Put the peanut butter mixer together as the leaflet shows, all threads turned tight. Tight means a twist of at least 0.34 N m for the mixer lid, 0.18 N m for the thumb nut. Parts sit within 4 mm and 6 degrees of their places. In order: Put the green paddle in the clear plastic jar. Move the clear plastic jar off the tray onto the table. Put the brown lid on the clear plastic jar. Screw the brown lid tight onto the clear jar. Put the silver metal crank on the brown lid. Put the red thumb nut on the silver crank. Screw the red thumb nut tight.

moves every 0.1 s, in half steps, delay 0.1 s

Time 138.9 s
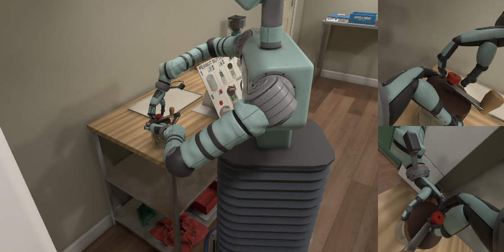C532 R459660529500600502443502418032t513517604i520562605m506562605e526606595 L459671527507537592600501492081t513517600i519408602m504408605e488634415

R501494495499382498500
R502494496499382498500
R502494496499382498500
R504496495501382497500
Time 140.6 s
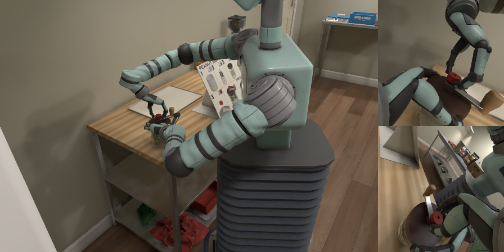C532 R459659528500600500599500490028t513519604i520560605m506559605e494604568 L459671527507537592600501492081t513517600i519408602m504408605e488634415

R503496498500506500500t500504500i500495500m500496500
R502498499500512500500t500504499i500498499m500498499
R502498499500520500500t501516495i499493498m499493497
R502498499500526500500t503526490i499488496m499489495
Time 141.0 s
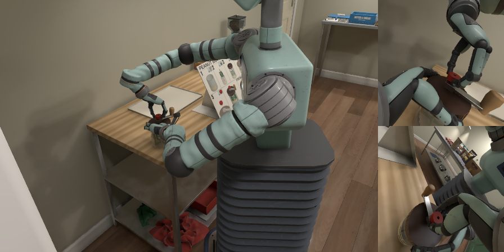C532 R459659528500600500598500481021t512522604i520556605m506556605e495605569 L459671527507537592600501492081t513517600i519408602m504408605e488634415

R502498499501534502500t503527490i498487496m499488495
R502498499501558502500t503526490i498486496m500486495
R502498499500584500500
R502498499498602501500t503524491i499488496m499487495
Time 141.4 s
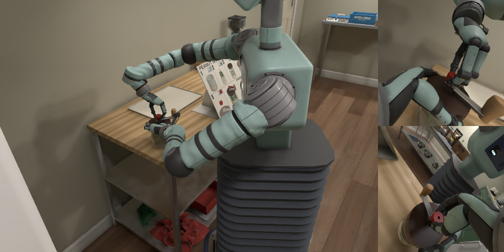C532 R459660528500600501581500441019t512523604i520555605m506555605e500607575 L459671527508537592600501492081t513517600i519408602m504408605e488634415

R500498500498612501500t503522492i499489497m499489496
R501498502500616500500t503519493i499491497m499490496
R503498501500618500500t502517495i498492498m500491497
R502498499499618503500t502516495i498493498m500492497
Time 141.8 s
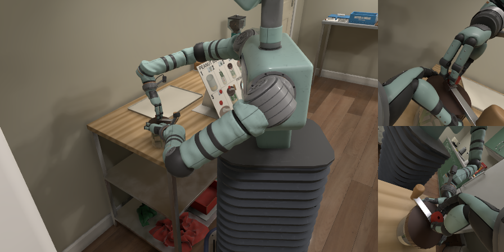C532 R459660529501600501507501400020t513523604i520555605m505555605e516608589 L459671527508537592600501492081t513517600i519408602m504408604e488634415

R502498499499616503500t502515496
R502498499498614501500t502514496i499493498m500493497e550488528
R501500497498612501500
R502500496501610502500
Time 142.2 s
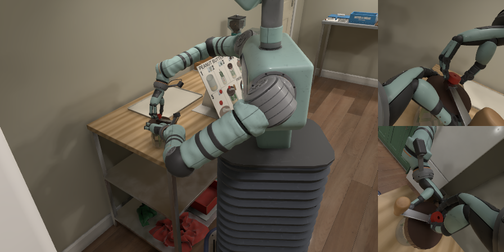C532 R459660529501600501437501423020t513523604i520555605m506555605e525605595 L459671527508537592600501492081t513517600i519408602m504408604e488634415

R502498496499612503500t502516496
R501498497499616503500t502516495i498492498m499492497
R499498498501616502500t502517495
R499498498501618502500
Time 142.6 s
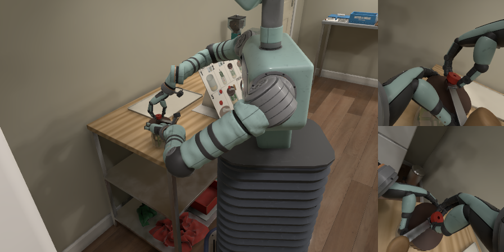C532 R460660529501600499400501508020t513523604i520555605m505555605e523616590 L459671527507537592600501492081t513517600i519408602m504408604e488634415

R501498497503616501500
R501496497504576502500
R501496497504528502500
R502498499
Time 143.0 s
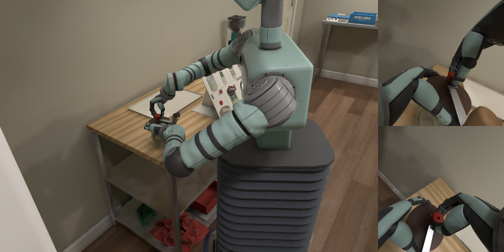C532 R459660528499600499420500560020t513523604i520555605m505555605e516624580 L459671527508537593600501492081t513517600i519408602m504408605e488634415

R502498499502500499500
hold
Rt502514496i499494498m500494498
Rt501506499i500497499m500497499
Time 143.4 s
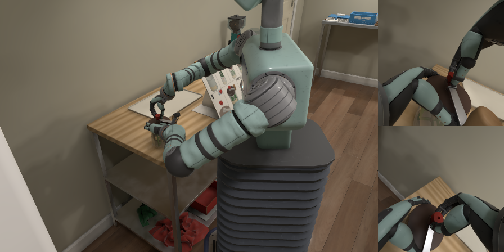C532 R459660528500600500420500560020t512523604i519555605m505555605e515624579 L459671527507537592600501492081t513517600i519408602m504408604e488634415

R502498499t500499500i500501500m500501500
R502498499500494500500t500499500i500501500
R502498499500486500500t500499500i500502500m500502500
R502496499500478500500t500498500i500502500m500502500
